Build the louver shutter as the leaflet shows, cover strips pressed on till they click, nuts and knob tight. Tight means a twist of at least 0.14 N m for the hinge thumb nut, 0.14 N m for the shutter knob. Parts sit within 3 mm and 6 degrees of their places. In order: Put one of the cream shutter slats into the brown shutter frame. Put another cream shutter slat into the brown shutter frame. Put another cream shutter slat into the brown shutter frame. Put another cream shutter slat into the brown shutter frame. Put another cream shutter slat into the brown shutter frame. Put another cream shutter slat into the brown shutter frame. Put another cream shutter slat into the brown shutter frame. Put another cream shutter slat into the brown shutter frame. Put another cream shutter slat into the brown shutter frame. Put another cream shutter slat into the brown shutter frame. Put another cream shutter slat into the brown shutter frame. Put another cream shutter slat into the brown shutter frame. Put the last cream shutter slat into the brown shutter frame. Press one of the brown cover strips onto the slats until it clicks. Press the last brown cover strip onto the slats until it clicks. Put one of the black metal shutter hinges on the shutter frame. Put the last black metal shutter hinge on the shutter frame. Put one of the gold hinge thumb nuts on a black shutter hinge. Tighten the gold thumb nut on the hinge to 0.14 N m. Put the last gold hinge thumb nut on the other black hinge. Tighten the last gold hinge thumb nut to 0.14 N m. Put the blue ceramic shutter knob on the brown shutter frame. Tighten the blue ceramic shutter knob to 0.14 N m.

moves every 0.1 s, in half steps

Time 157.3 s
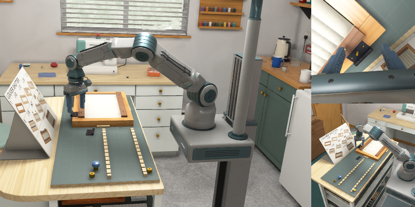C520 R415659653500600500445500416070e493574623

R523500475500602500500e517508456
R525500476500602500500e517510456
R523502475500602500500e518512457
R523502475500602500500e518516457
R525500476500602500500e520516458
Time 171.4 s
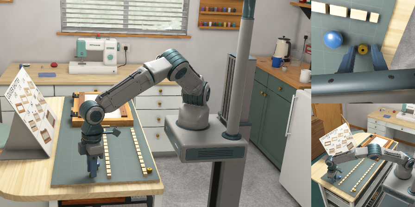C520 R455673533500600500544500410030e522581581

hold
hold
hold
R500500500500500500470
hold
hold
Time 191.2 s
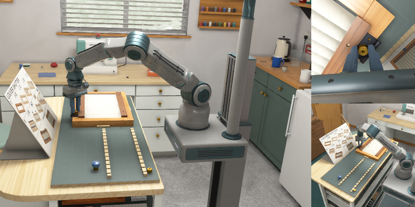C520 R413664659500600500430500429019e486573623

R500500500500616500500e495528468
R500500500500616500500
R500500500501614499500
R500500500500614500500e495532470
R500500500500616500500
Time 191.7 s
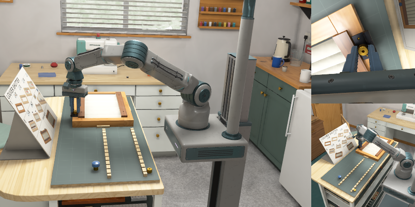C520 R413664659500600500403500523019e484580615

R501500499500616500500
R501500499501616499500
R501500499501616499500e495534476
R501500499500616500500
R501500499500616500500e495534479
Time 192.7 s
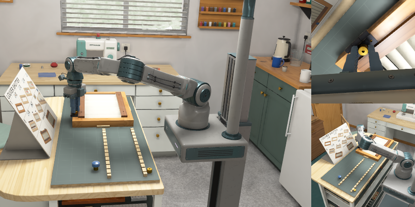C520 R413664659500600500549500587019e481595606

R501500499500516500500
hold
hold
R501500499500474500510
R501500499500444500509
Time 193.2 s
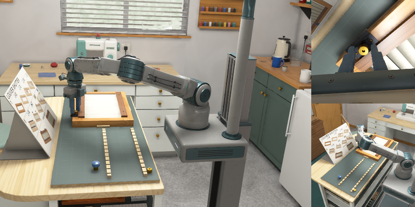C520 R413664659500600500542500591029e481595606

R500500500500414500500e502482510
R499500501500396500500
R500500500500388500500
R501500501500386500500e503472517
R502500504500384500500
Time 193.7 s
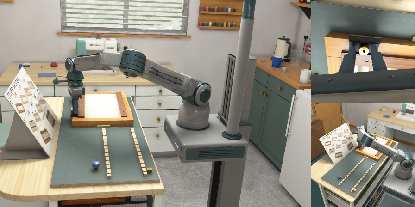C520 R413664659500600500452500588028e483588609

R499500501500384500500
R500500500500384500500e505472521
R500500500500384500500
R500500500500384500500
R500498500500384500500e505470524
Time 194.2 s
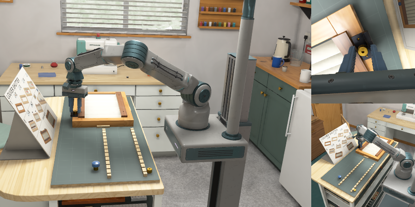C520 R413664659500600500400500504028e484580615

R501498499500384500500
R500500500500384500500
R500500500500384500500e504474528
R501500501500386500500
R500500500500386500500
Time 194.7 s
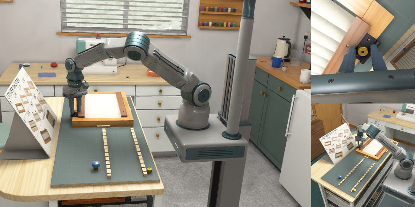C520 R413664659500600500445500417028e485573622

R500500500500384500500
R499500501500384500500e504482531
R500500500500384500500
R500500500500384500500
R501498501500386500500
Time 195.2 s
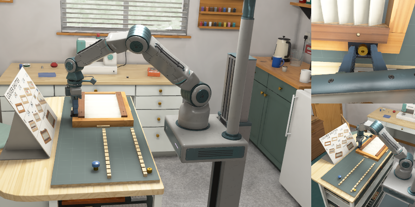C520 R413664659500600500543500410028e487567631

R501500501500386500500e501484531
R500500500500388500500
R499500499500404500500
R500498500500428500500
R500500500500460500500
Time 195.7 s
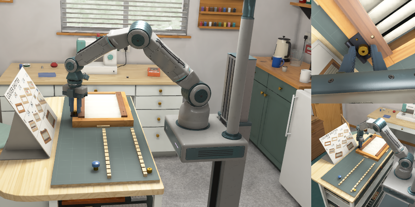C520 R412664659500600500595500470028e487564639

hold
R500500500500498500500
hold
R501500501500504500488
R501500501500526500500
R500500500500552500500
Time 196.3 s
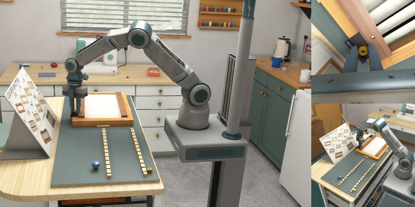C520 R412664659500600500594500466019e487564639

R500500500500582500500e498512470
R500500500500602500500
R500500500501614499500
R501500501501616499500e497520462
R501500499500616500500
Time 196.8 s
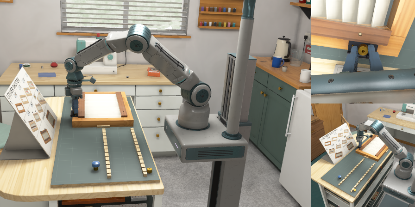C520 R412664659500600500534500406019e486568631

R501500499500616500500
R501500499500616500500e496524463
R501500499500614500500
R501500499500614500500
R501500499500616500500e493528466
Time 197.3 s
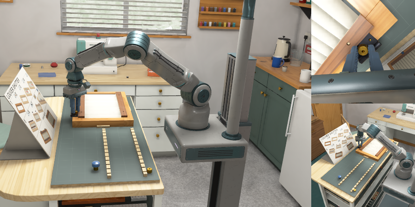C520 R413664659500600500437500422019e486573623

R501500499500616500500
R501500499501616499500
R501500499500616500500e493530472
R500500500500616500500
R500500500500614500500
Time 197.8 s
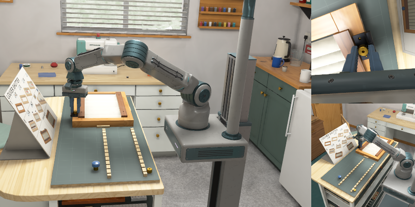C520 R413664659500600500401500514019e484581615

R501500501500614500500e492534476
R501500501500616500500
R501500501501616499500
R503500500501616499500e494532480
R503500500500616500500
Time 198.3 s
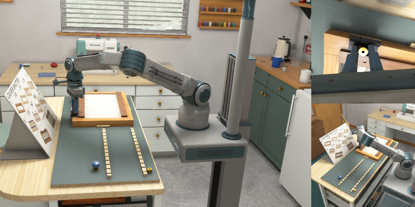C520 R413664659500600500460500592019e482588609

R503500500500616500500e495532482
R503500500500612500500
R501500499501596499500
R501500499501572499500
R503500497500540500500e497514494
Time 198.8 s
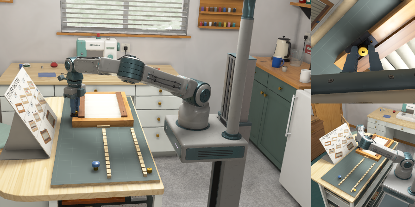C520 R413664659500600500546499589019e481595606

hold
R503500497499502499500
hold
hold
R500500500500500500500
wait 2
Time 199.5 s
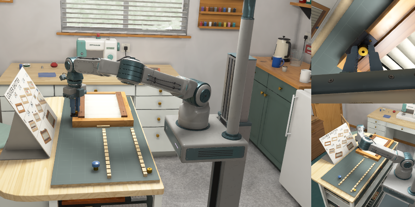C520 R413664659500600500552500585019e481596606

hold
R501500499500470500509
R503500497500440500500
R501500499500410500500e503480508
R500500500500388500500
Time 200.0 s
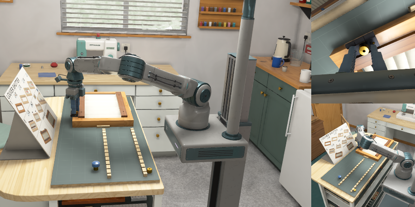C520 R413664659500600500508500600028e482593607

R500500503500376500500
R500500503500374500500e504470520
R500500503500376500500
R500500500500376500500
R500498500500374500500e505468524
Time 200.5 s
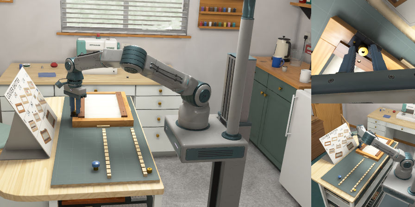C520 R413664659500600500420500560028e483585612

R500500500500374500500
R500500497499374499500
R501500499499374499500e505470527
R501498501500374500500
R500500500500374500500
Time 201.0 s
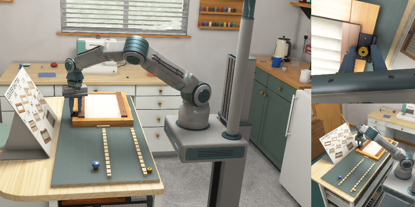C520 R413664659500600500417500445028e485577619

R500500500500374500500e505470532
R499500501500374500500
R500500500500376500500
R500500500500376500500e505478535
R501500501500374500500
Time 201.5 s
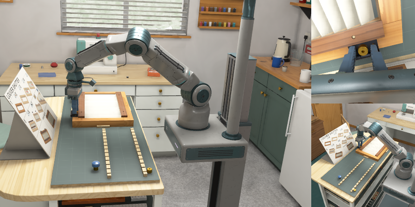C520 R413664659500600500512500401028e486569628

R501500499499374499500
R500498500499374499500e503480538
R499498501500378500500
R500500500500398500500
R500500500500422500500
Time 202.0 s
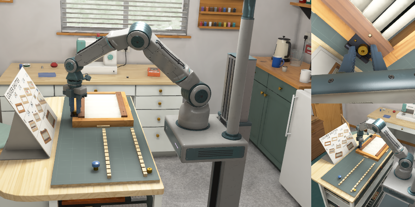C520 R412664659500600500588500452028e487565637

R500500500500456500500
R500500500
hold
hold
hold
hold
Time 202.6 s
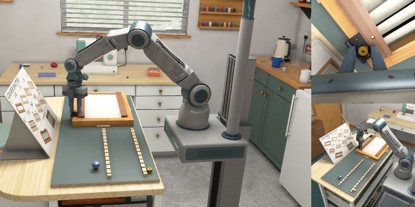C520 R413664659500600501595500470028e487564639

R500500500500524500472e499504486
R500500500500554500500
R500500500500584500500
R500500500500604500500
R500500500500614500500e497518462
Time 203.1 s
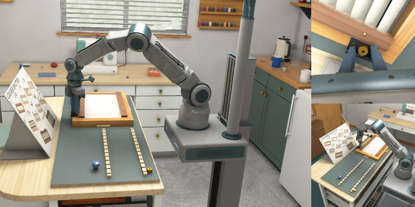C520 R413664659500600500559500419021e487566634

R500500500500616500500
R501500499500618500500
R501500499500618500500e497524462
R501500499500618500500
R501500499500616500500
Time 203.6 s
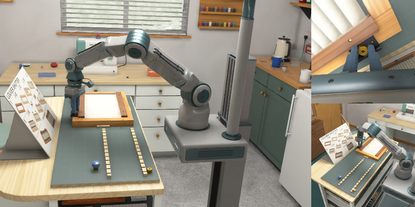C520 R413664659500600500460500409019e486572625

R501500499500616500500
R501500499500616500500e493530466
R501500499500618500500
R501500499500618500500
R501500499500618500500e492532471
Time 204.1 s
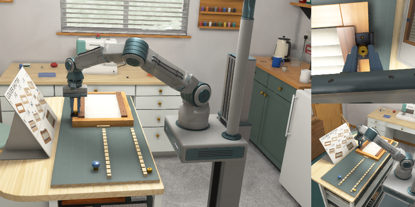C520 R413664659500600500402500478019e485578617

R501500499500616500500
R501500499500616500500
R501500499500618500500e494532478
R501500499500618500500
R500500497500618500500e492534479
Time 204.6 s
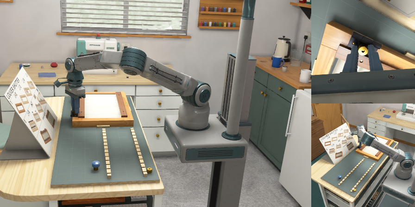C520 R413664659500600500440500580019e483586611

R500500497500616500500
R500500497500614500500e494532483
R499500499500596500500
R499500499500574500500
R499500499500550500500
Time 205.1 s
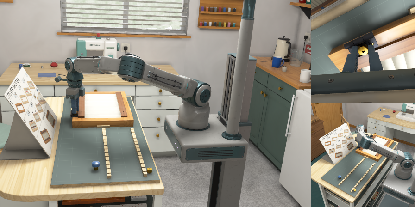C520 R413664659501600500519500598019e482593607

R499500499500532500500
R499500499500516500500
hold
hold
R499500499500524500500e500510494
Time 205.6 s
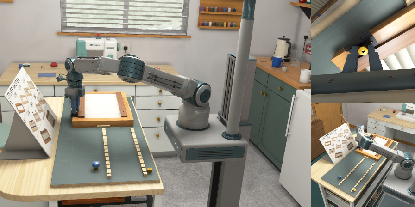C520 R413664659501600500530500596019e481594607

R499500499500546500500
R499500499500538500500
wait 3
R500500500500500500500
hold
hold
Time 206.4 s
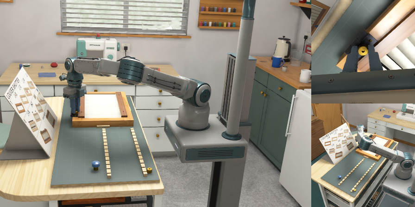C520 R413664659501600500551500586019e481596606

hold
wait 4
R500500500500478500510
R500500500500456500500
R500500500500434500500
R500500500500418500500e504482507
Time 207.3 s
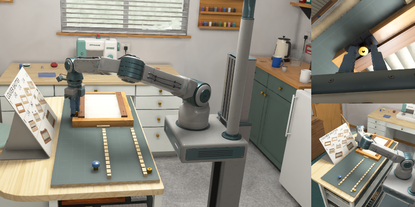C520 R413664659501600500526500597029e482593607

R500500500499410501500
R500500500500412500500
R500498503500424500500e503484508
R500500500500442500500
R500500500500468500500
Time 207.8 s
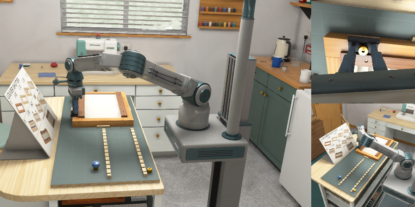C520 R413664659501600500461500592029e482589609

hold
hold
hold
R500500500500520500472
R500500500500544500500
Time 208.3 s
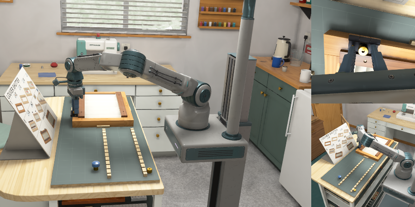C520 R413664659501600500457500590027e482589609

R500500500500568500500
R500500500500580500500e498522487
R500500500500574500500
R500500500500560500500
R500500500500544500500
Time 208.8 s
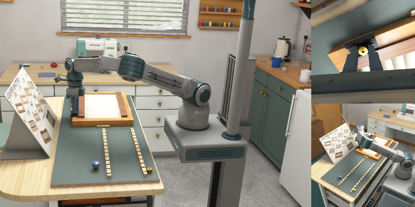C520 R413664659501600500515500599019e482593607

R501500499500532500500
R500500500500518500500
hold
hold
R500500500500526500500e498512493
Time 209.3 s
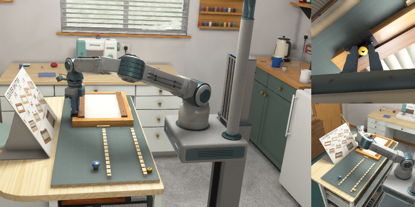C520 R413664659501600500529500596019e482593607

R499500499500546500500
R500500500500538500500
R501500499500516500500
hold
hold
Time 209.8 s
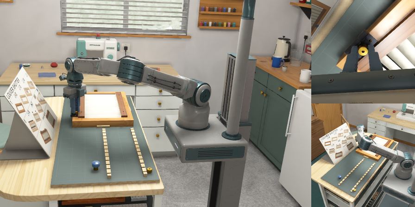C520 R413664659500600500550500587018e481595606

R501500499500484500510
R501500499500464500500
R500500500500444500500
R499500501500432500500e502488507
R500500500500438500500
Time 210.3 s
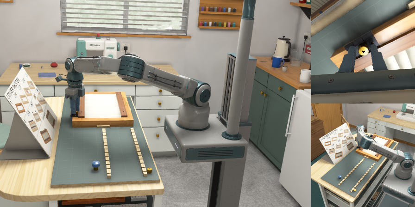C520 R413664659500600500517500599028e482593607

R501500499500452500500
R500500500500474500500
hold
hold
R500500500500500500500
hold
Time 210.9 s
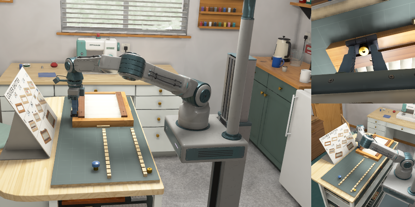C520 R413664659500600500495500600028e482591608

R500500500500504500472
R501498501500530500500
R500498500500554500500
R500498500500552500500e497516492
R500498500500536500500
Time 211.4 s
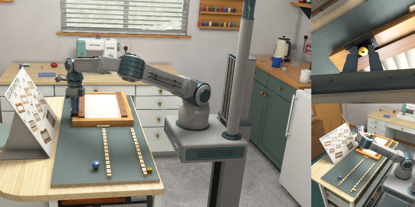C520 R413664659501600500518500598019e482593607

R501500499500518500500
hold
hold
R500500500500526500500
R500500500500546500500
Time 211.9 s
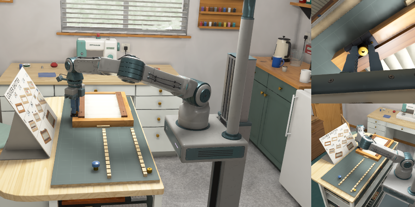C520 R413664659500600500535500594019e481594606

R500500500500538500500
R501500499500516500500
hold
hold
R501500499500484500510
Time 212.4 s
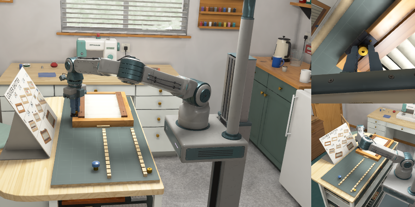C520 R413664659500600500550500587018e481595606

R500500500499464499500e502494504
R500498500500444500500
R499500501500434500500
R500498500500438500500e502488507
R500500500500452500500
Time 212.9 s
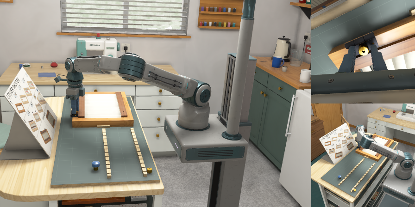C520 R413664659500600500512500599029e482592607

R500500500500472500500
hold
hold
hold
R501500501500530500472
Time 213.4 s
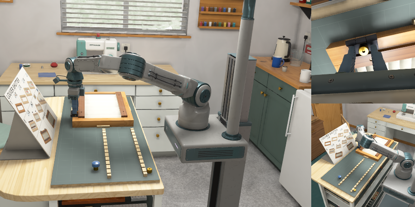C520 R413664659500600500494500600029e482592608

R501500501500556500500
R500500500500554500500
R500500500500536500500e497512494
R500500500500518500500
hold
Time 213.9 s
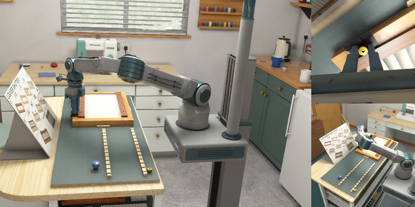C520 R413664659500600500528500596019e482594606

hold
R500500500500526500500
R500500500500548500500
R500500500500538500500
R500500500500516500500
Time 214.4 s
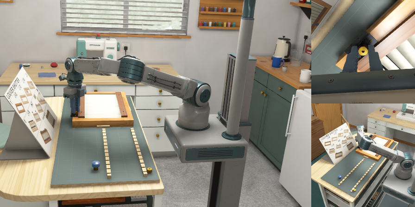C520 R413664659500600500547500588019e481595606

hold
hold
R500500500500500500512
hold
hold
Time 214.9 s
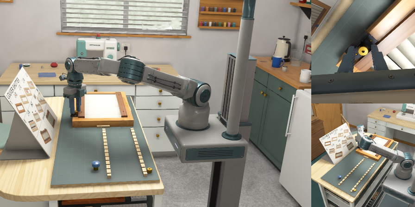C520 R413664659500600500550500587031e481595606

hold
R501496499
R504472496500494500500e507492496
R514450485500484500500
R537456455500452500500
R564480426500420500500
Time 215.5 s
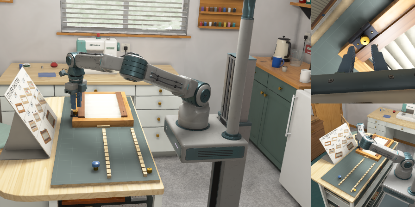C520 R416657655500600500536500593031e486590603

R579496407500402500500e591450440
R581502404500398500500e596452444
R579502407500398500500e598452457
R579502407499398499500e598448468
R582504407501398499500
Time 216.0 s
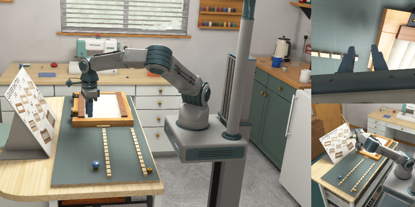C520 R434657633500600500458500591031e511577590

R580502408501398499500
R579502407500398500500
R579502407499400499500e592454507
R579504407499400499500e587460510
R580504405501398499500
